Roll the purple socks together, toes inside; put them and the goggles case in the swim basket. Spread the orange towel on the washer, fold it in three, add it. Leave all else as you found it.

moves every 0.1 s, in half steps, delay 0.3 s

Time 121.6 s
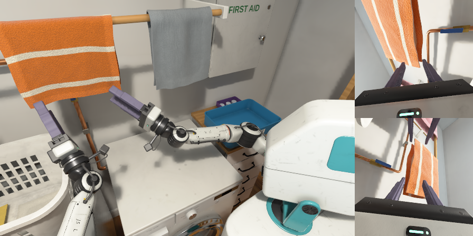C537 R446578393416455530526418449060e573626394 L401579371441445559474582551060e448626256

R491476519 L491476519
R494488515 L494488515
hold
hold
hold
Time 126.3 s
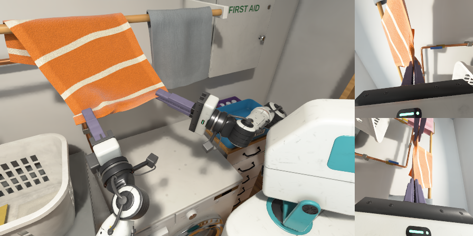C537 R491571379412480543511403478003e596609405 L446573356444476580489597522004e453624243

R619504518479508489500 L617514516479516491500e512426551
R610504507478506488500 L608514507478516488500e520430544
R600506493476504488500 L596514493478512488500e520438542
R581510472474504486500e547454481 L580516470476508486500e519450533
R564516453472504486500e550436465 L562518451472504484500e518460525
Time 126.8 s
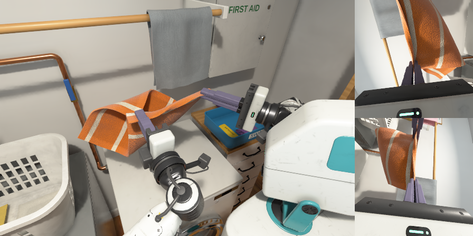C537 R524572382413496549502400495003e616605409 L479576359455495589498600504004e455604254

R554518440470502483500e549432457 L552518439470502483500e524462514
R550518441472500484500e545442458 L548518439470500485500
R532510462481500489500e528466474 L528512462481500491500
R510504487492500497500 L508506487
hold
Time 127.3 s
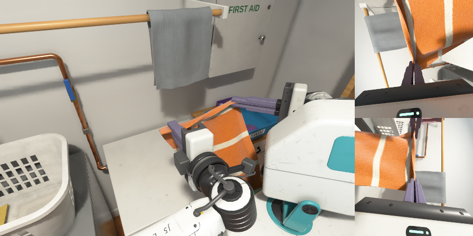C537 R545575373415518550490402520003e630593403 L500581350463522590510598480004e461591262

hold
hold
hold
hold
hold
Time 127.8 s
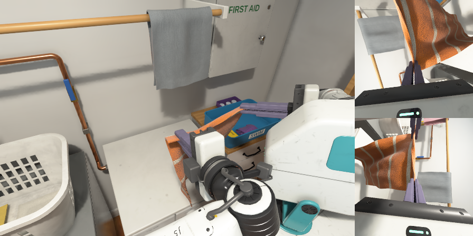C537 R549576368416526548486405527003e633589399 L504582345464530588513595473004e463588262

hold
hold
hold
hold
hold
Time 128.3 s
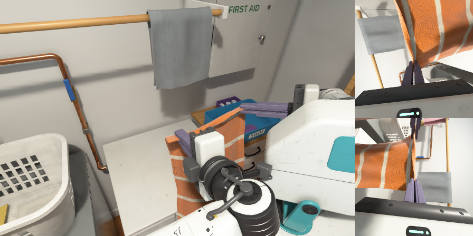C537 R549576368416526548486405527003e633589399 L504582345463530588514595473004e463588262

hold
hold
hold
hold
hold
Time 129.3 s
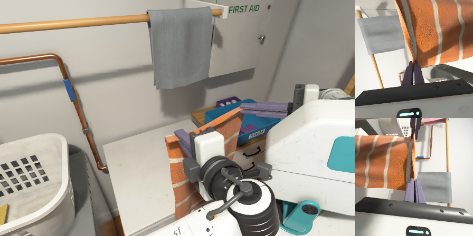C537 R549576368416526548486405527003e633589399 L504582345463530588514595473004e463588262

hold
hold
hold
hold
hold
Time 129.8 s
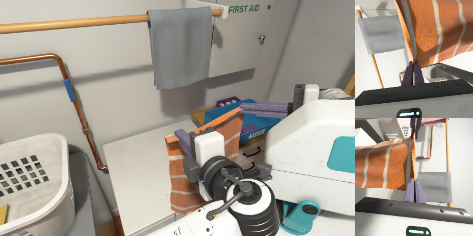C537 R549576368416526548486405527003e633589399 L504582345463530588514595473004e463588262

R500554500481500489500e524508504 L500554500479500489500
R499608504465500480500e526524514 L498608502463498480500
R496624516461502478500 L492624513461498480500
R487620528463504478500 L486618526462500482500
R474612549471506479500 L477606543470500485500
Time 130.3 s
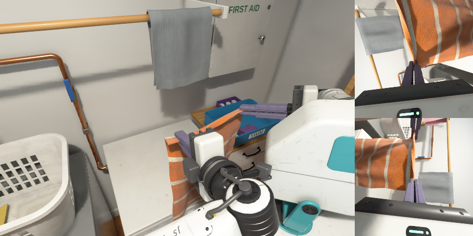C537 R549581368417530546483407532003e635589400 L504587345465536586516593468004e462589262

R465604567481508481500 L468596560475498490500
R462598577487510482500 L463592571479498493500e483524544
R459596581488510484500 L462590575483498493500e485526544
R459594583488510484500 L460588577485498494500e484530548
R459592585490510484500 L459584579485498494500e488530553
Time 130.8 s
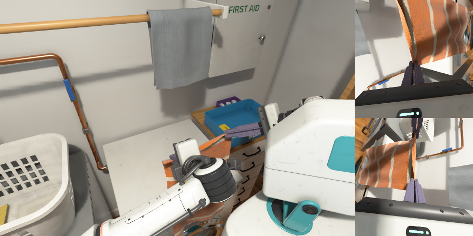C537 R544612378427557537470424558003e635604408 L499617354471565570529576442004e457595271

R456588588494508487500 L457580582488498496500e490530551
R453584592497506491500 L456576586494498499500e492530551
R451578594499506494500e482556511 L454572588496500499500e494530550
R451576596501506494500e480552509 L454570590498500500500
R450576598501506494500 L451570592
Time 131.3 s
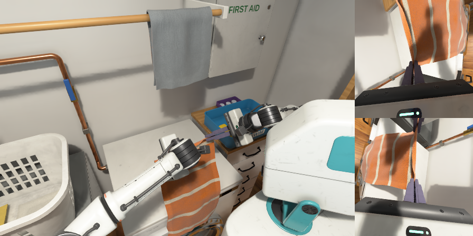C537 R533637401439571536465435568003e632619414 L489641375473577558535564432004e453602285

R450574598503506494500 L451568592500498502500
R450574598503504494500 L451568592
R451574596503504496500 L451568592
R453574594504504499500 L454566588e514534553
R455570592508502501500 L454564586506500503500e518534553
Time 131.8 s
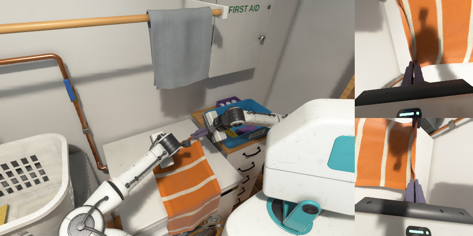C537 R520659426446575538464438570003e626632416 L477661399473579555536562430004e453611300

R456568590510502504500 L454562586507500505500e519538549
R456566588510500504500 L455562584507500505500e522542552
R456566586508500503500 L455560580507500505500e525542548
R459560583508502503500 L458556576510500504500
R466548574508502503500 L463546569508500503500
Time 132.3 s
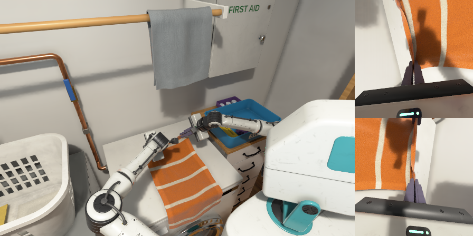C537 R507679450447574542465436569003e617642415 L465680423471577557535563431004e457621315

R472536564508500503500 L466534562506500503500
R475526557 L470522552506500503500
R478520547504502501500 L473516544
R487508530504502501500 L482508527
hold
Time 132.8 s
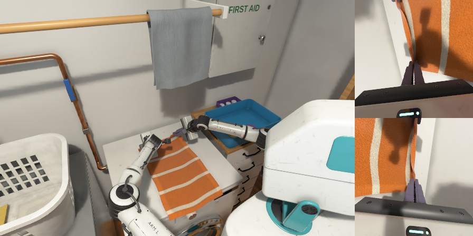C537 R497694470445570545467432565003e604649412 L455695442470574560533567434004e465633328

L496496501502498502500
hold
hold
R499498506502500500539 L496496501502500502538
R498496510504500501500 L495496505
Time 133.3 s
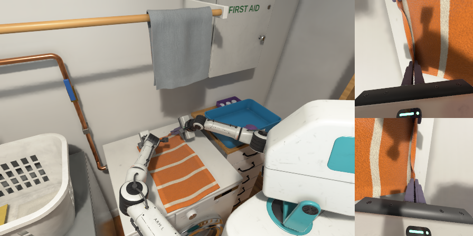C537 R494697476445569546468431564003e598650409 L452698448469572562533569436004e470637332

R496494516508500501500 L492496513506500503500
R492492523512502504500 L489494521510500504500
R488494524511502506500 L488486526513502506500
R488494524512500504500 L488482524513500506500
R494464513512500504500e509482507 L494464511511500506500
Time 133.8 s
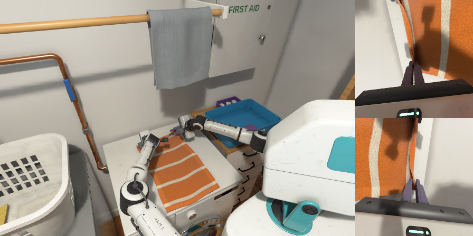C537 R493696478444567548468428562022e597650409 L451697449467570563532571437004e470637332

R504434490509500505500 L507434491507500505500e479458479
R526422447498500500500 L528422448498500500500e460440455
R546438410487500494500 L546438412487500492500e453440440
R555456391479500491500 L551458393482502487500e452448430
R559476384476498488500 L554476387478504482500e458462431
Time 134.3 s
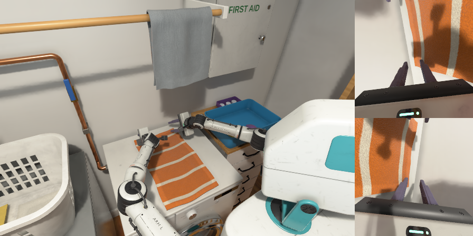C537 R492687481441559555472421555042e600647411 L450687452464562570528579445042e468634331

R559492380472498486500 L553494383475506476500e462474431
R560508374468498485500 L553510381474506472500e465484428
R562514372466498485500 L553514379474506472500e470492433
R564514372468498483500 L553516379474508472500e472500431
R562512372468498483500 L552514376474508470500e476502432
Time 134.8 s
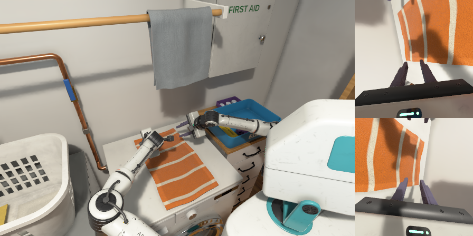C537 R506677453446572543466434568042e616640415 L463677424474576560536565433042e456622313

R563514370466498485500 L552514376474508470500e479506430
R562512372466498485500 L554512377474508470500e482508430
R562512372466498483500 L554510377474508470500
R563510370466498483500 L554510377474508470500
R559508378470498485500 L550510386476508472500
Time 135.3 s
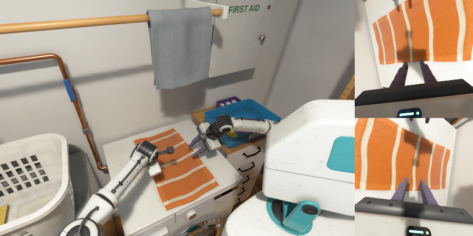C537 R523681418456588520459461582042e625639416 L476681391499590543544538419042e449621293

R538506423479498491500 L531504428484504483500
R514502472 L512502474493502493500
hold
hold
hold
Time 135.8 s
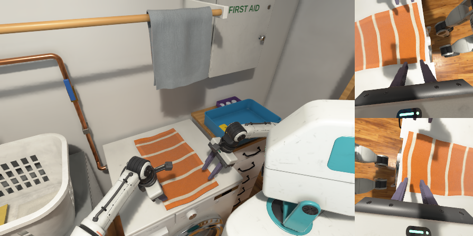C537 R538683388467594496455488589042e628641416 L488683363522595524546512412042e446625277

hold
R518530491498500498500 L522528491496500499500
R537558483496500497500 L543556484494498497500e499506508
R539564484496498497500 L545562485
R528554488496498499500 L534554487498500500500
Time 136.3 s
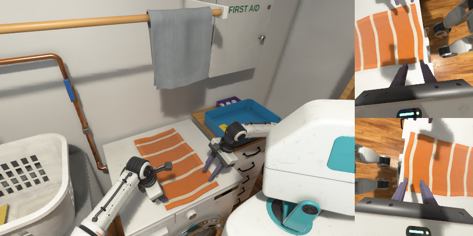C537 R538684388468595495455490588042e628641416 L489684362523595523545510411042e446625277

R515544494 L518546491498500500500
R506534499 L506534499
R500518500 L500518500
hold
hold
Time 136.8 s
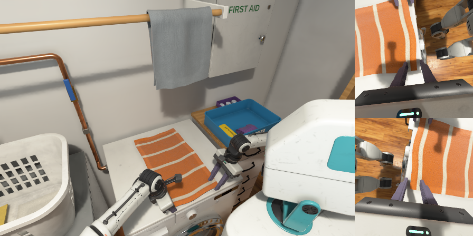C537 R546698385469595492454493588042e636649414 L497698359524595520546507412042e445629279

R500502500
R500502500500500500460 L500502500500500500460
R500502500500500500460 L498502500500500500460
R502502502500500500460 L498502500498500500460
L498502500
L498502498500500500462
R502502498498500498490 L500502498
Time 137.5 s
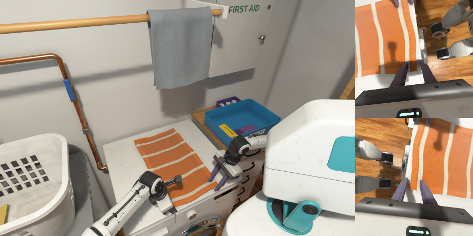C537 R546700385469595492454492588042e637650414 L497700359524595520546507412042e445630279

R500502498498500498495
L502502500
R498502500
hold
L502502500
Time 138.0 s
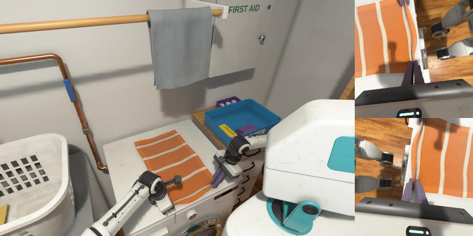C537 R546700385469595491454493588010e637650414 L497699359524595521546508412004e445630279

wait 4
R503468492498500500500e495478503 L505470493496500497500
R506434485494500497500 L508436485494500497500
R506414485494500497500 L506414485494500497500
R504410486494498497500 L506408485492500497500
R502406484494498497500 L507406483492500497500e505462497
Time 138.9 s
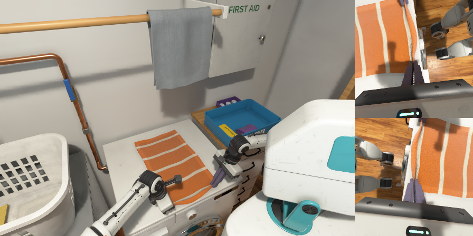C537 R546697384470595491454494588004e636648414 L497697358525595519546506412004e445629279

R505404479 L508406477494500497500e507460493
R513408468498500498500 L513408468
R518420462 L518418462
R512452474 L512452474
R504484490 L505486491
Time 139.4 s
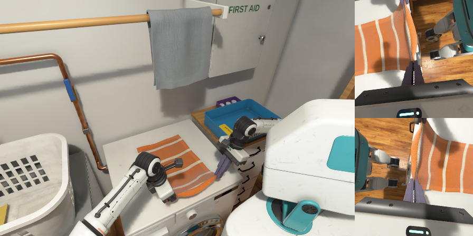C537 R548672380472595486453499588004e631636416 L499672353527595515547501412004e447620277

hold
R500502502498500500500
hold
L500500500
hold
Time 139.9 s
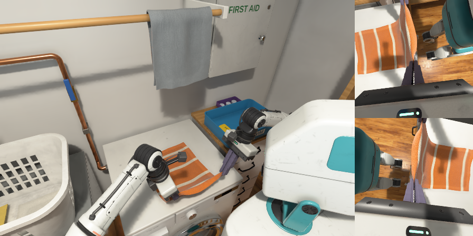C537 R550661374473595486453499588004e629629415 L502661348527595515547500412004e447616275

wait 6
R478512527494500497500 L477514529494500497500
R459528556491502495500 L456528560491502495500
R453542570489502494500e484524501 L450540573487502492500e502508563
R457546566489502494500 L457544570487500494500e505508561
R464548561485502494500 L464550563487500494500e508512566
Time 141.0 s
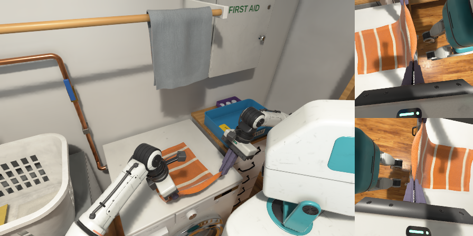C537 R549662376473595485453501588004e628630416 L500662350528595514547499412004e447617277

R466554562483502491500 L466556562483500491500
R469558558483500491500 L469558556481500491500
R474556549483500491500 L474558551481498491500
R477554541483500491500 L477554543483498491500
R480552537483500491500 L480552537485500494500
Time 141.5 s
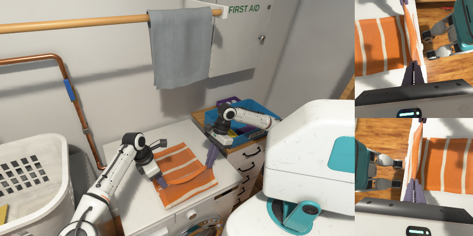C537 R538675394480594471455517588004e622638416 L489675368535594500545483412004e449620296

R483548532485502492500 L483548532487500494500
R488540524489502494500 L488540524489500494500
R492522513494500497500 L494524513492500497500
R497508504
hold
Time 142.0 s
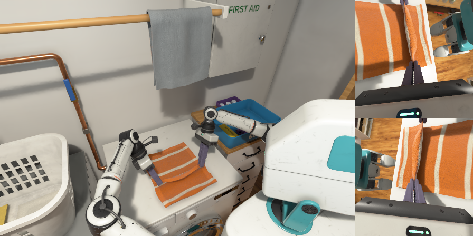C537 R532689405488589456457535583004e611644414 L483689380543589485543466416004e456629315

hold
hold
R500498502500500500538 L500500502500500500538
hold
R498498502502500500500 L498498502502500500500
R497498506 L497498506502500502500
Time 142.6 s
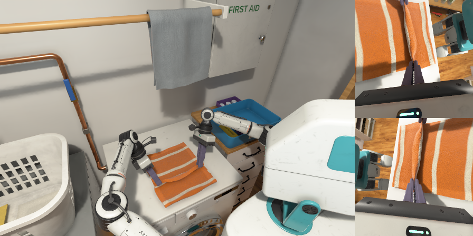C537 R531692407488588454457537582004e608646413 L482692382544588482542463418004e459631319

R492496515506500503500 L492496515507500505500
R486496528513500506500 L486496528513500506500e502486502
R480494537517500509500 L480492539517500507500
R475492545519502511500 L477492547519498509500
R471488556520508513500e506478503 L471488554523492510500
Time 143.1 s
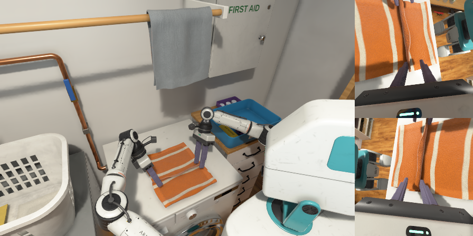C537 R530692409488589457457534583042e608645413 L481692383542590485543466416042e459630319

R466484564522514518500e512484504 L468484562525484510500
R463480569520522517500e510492502 L463482569525478506500
R460484575515528519500e502494502 L460484577524472504500
R457492582511532518500e496498499 L457492582520468499500
R457498584508536515500e482498497 L457498584517466497500
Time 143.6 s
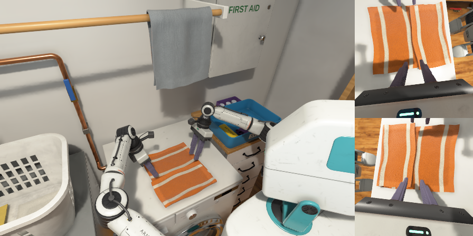C537 R523689422476593474459514590042e608641414 L474689397535594505550486415042e459627319

R455500584504536515500e473496494 L457502584515464494500
R457500578504534515500 L459502579513466494500
R474500551502522510500 L474500551509478497500
L491500519
hold
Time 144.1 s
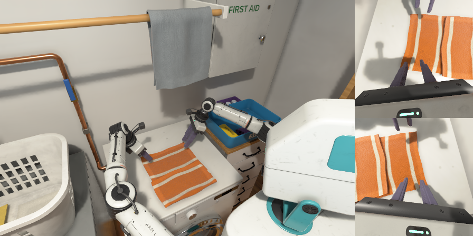C537 R512687444457590493486502599042e605640413 L463687419531590531573498432042e465629326

hold
R492520511 L494520511507488497500
R485538520 L490536523511478494500
R483546520 L488544522511476492500
R487542516 L493540519511480494500
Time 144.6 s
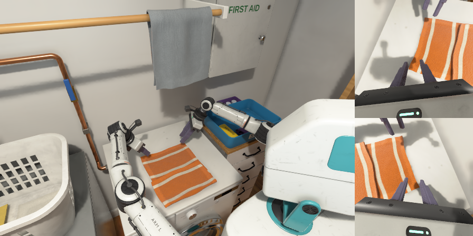C537 R508687451453588498496500600042e603640412 L460687425529588537579500439042e469630331

R495538509 L496536512
R497532504 L497532504502496498500
R502522502 L500520500
L500508498
hold
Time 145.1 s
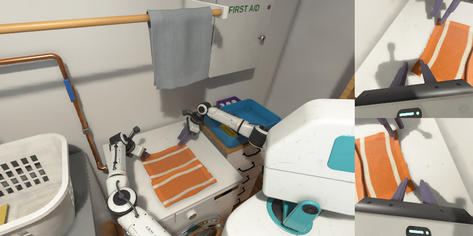C537 R505697455453588498496500600042e595643409 L458697430526583549588500453042e464638326

hold
R502508500500500498460 L500508500498502500460
R502508500500500498460 L500508498498502500460
R502508500500500498460 L500508498500500502460
L498508498500500502500
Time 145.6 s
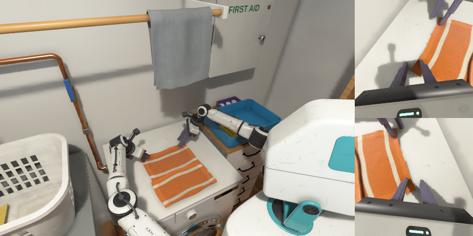C537 R505699455452588498496500600042e595644409 L458699430526583550589500454042e463639325

hold
L494508499498500502490
L494510497498500502495
L498510498
hold
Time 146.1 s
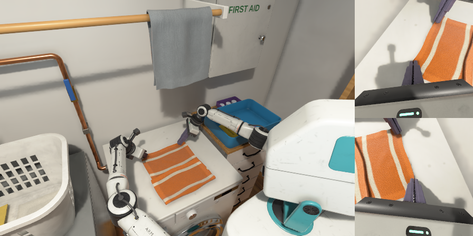C537 R505699454452588498495500600003e595644409 L458699430526582550589500454007e463639325

hold
hold
hold
R505508505
hold
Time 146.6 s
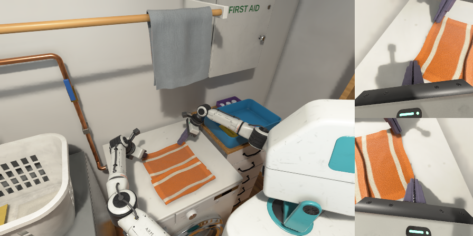C537 R505699454452588498495500600003e595644409 L458699430526582550589500454002e463639325

hold
L496508497
R503506505
L496506499
hold
R503506505 L498506500
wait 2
R515478482502500498500 L510480477495510507500
R527450460505498497500 L521452455490520511500
